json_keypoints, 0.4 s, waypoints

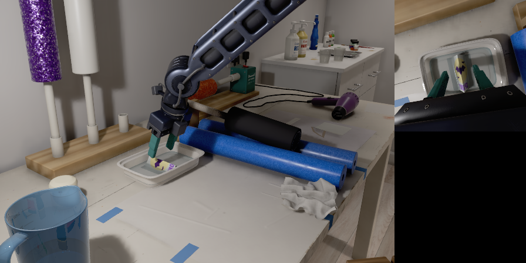R 803 536 64, 28 25 -93, 68 -73 0, 58. Camera -100 561 456, 93 -13 -36, -13 -99 0
{"arm": {"points": [770.2, 505.3, 175.4, 777.0, 564.1, 64.0, 829.8, 507.2, 64.2]}}

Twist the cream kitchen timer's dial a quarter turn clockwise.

{"arm": {"points": [738.4, 581.1, 225.7, 729.7, 637.6, 109.8, 794.8, 567.5, 110.2]}}
